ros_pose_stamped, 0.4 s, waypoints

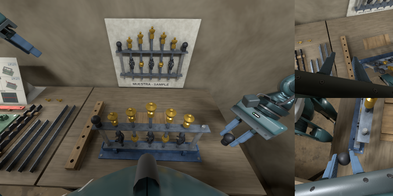R 294 -267 217, -16 44 -88, 94 34 -1, 29. L 487 375 424, 39 -18 -90, -45 -89 -1, 44. Base. Head 0 43. Camera 112 0 567, 73 0 -69, 0 -100 0
right_pose: {position: {x: 0.2942, y: -0.2666, z: 0.2166}, orientation: {x: -0.560, y: -0.793, z: -0.136, w: 0.198}}
right_gripper: {position: 0.0295}
left_pose: {position: {x: 0.4866, y: 0.3753, z: 0.4241}, orientation: {x: 0.949, y: -0.226, z: 0.216, w: 0.046}}
left_gripper: {position: 0.0439}
base: {forward: 0.0000, left: 0.0000, turn_left: 0.000}
head: {pan: -0.002, tilt: 0.755}

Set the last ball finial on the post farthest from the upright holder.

right_pose: {position: {x: 0.3419, y: -0.2367, z: 0.2777}, orientation: {x: -0.596, y: -0.765, z: -0.146, w: 0.195}}
right_gripper: {position: 0.0000}
left_pose: {position: {x: 0.4866, y: 0.3754, z: 0.4240}, orientation: {x: 0.949, y: -0.226, z: 0.216, w: 0.046}}
